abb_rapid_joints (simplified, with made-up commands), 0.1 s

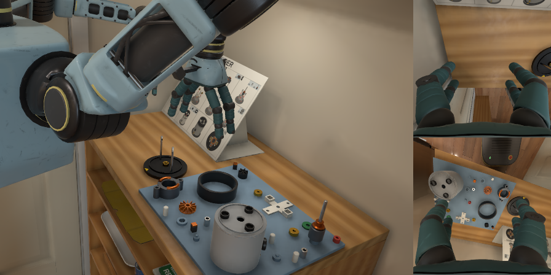R joints -8 134 27 129 -47 73 137, 346 -222 270, 0 0 -100, 0 100 0, 112, tips 19 -66 131, 19 66 131, -19 66 131, -19 -66 131. L joints 105 33 -112 68 -73 82 -77, 584 233 161, 0 0 -100, -31 -95 0, 91, tips 18 53 131, 19 -54 131, -19 -53 131, -19 53 131. Torso joints 758. Base. Camera -208 -672 577, 71 55 -44, 65 -75 10
T_ROB_R: MoveAbsJ [-8.3,133.9,26.9,129.3,-47.0,73.3,136.8], v10, fine, tool0;
T_ROB_R: g_MoveTo 111.7;
T_ROB_R: Set_thumb [18.6,-65.8,131.2];
T_ROB_R: Set_index [18.6,65.7,131.2];
T_ROB_R: Set_middle [-18.6,65.7,131.2];
T_ROB_R: Set_ring [-18.6,-65.7,131.2];
T_ROB_L: MoveAbsJ [104.6,33.3,-112.2,67.5,-73.0,81.9,-77.4], v10, fine, tool0;
T_ROB_L: g_MoveTo 90.8;
T_ROB_L: Set_thumb [18.3,53.3,131.1];
T_ROB_L: Set_index [18.6,-53.6,131.5];
T_ROB_L: Set_middle [-18.6,-53.0,131.2];
T_ROB_L: Set_ring [-18.6,53.2,131.2];
Set_torso [757.8];
Set_base [0.0,0.0,0.0];

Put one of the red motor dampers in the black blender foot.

T_ROB_R: MoveAbsJ [-5.2,130.6,23.6,128.5,-49.0,74.9,135.1], v150, fine, tool0;
T_ROB_L: MoveAbsJ [104.6,33.3,-112.2,67.6,-73.0,81.9,-77.4], v10, fine, tool0;
T_ROB_L: g_MoveTo 90.9;
T_ROB_L: Set_index [18.6,-53.6,131.4];
T_ROB_L: Set_middle [-18.6,-52.7,131.6];
T_ROB_L: Set_ring [-18.6,52.9,131.5];
Set_base [0.1,0.0,0.0];
